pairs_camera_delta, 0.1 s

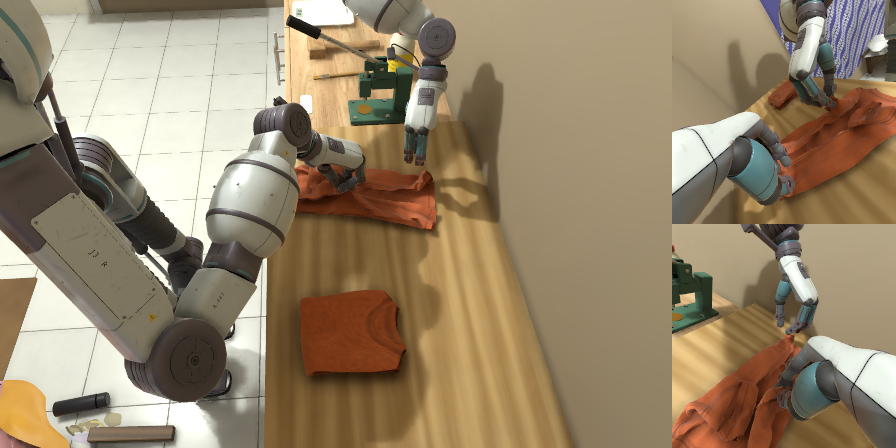R 7 -97 1132, -2 51 86, 99 -11 9, 0, tips 21 56 150, 33 69 155, 6 64 151. L 184 -170 1173, 1 67 74, 16 -73 66, 14, tips 21 -41 153, 30 -76 154, 6 -76 154. Base. Camera 922, 0 -60 -80

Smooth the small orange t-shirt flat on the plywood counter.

R: position x=-1 y=-5 z=+1 rotation rx=-0.5 ry=+0.8 rz=+1.0 grip=+1 thumb thumb_x=+4 thumb_y=+21 thumb_z=-9 index index_x=-4 index_y=-20 index_z=-9 middle middle_x=+0 middle_y=-3 middle_z=-1 | L: position x=+0 y=+0 z=+0 grip=+1 thumb thumb_x=+0 thumb_y=+0 thumb_z=+0 index index_x=+0 index_y=-1 index_z=+0 middle middle_x=+0 middle_y=+0 middle_z=+0 | base forward=+0 left=+0 turn_left=+0.0
